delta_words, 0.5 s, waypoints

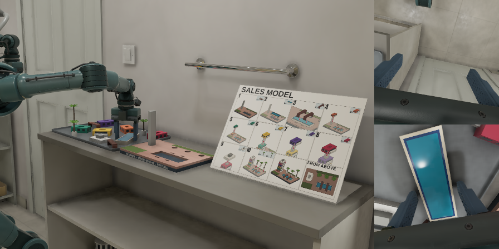R -240 392 1582, 0 100 0, 98 0 -22, 67. L -783 230 1812, 0 100 0, -74 0 68, 110. Base. Camera 1216, 0 21 98, 100 -2 0

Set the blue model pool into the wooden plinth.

R right 0 close 24 L right 0 B500500500
